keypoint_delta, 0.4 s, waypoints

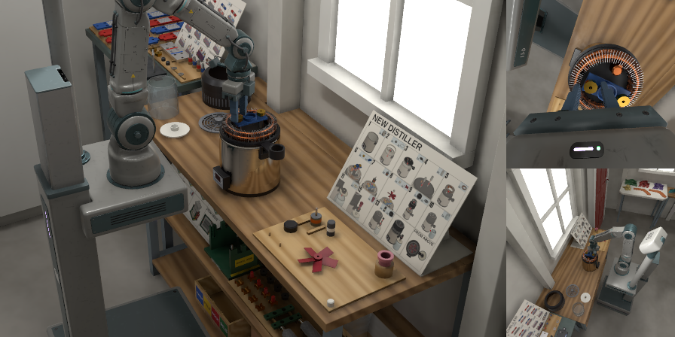R -39 1115 2007, 0 100 0, 49 0 87, 38. Base. Camera 1363, 0 55 84, 100 0 0

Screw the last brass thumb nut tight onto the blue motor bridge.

R499502500525500492476500507 B500500500
